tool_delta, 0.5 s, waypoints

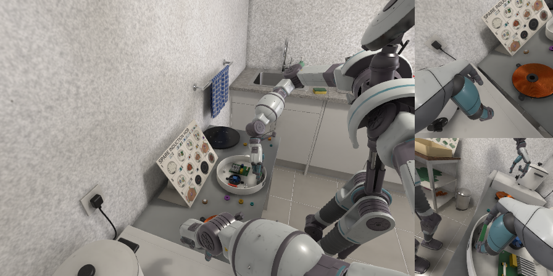R 250 864 909, 17 97 -17, -38 -9 -92, 34, tips 21 21 153, 21 95 154, 9 55 78. L -67 748 433, -1 100 0, 77 1 -63, 50, tips 21 -10 153, 21 -106 155, 8 -54 93. Base. Camera 1702, -2 56 83, 100 4 0

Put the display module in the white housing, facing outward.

R499499504505500501484t501518497i502482497m500500500 L500500499500500500499t500500500i500500500m500500499 B500500500
